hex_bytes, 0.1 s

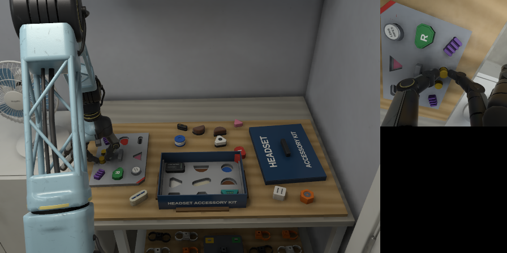R -336 890 954, -1 100 0, -96 -1 -28, 16, tips 0 -21 177, 30 126 155, 0 19 179, -30 127 155. Base. Camera 943, -2 63 78, 100 3 0

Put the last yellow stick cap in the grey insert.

800800800800800800FDD80078F817800800800800861821800800800800800800
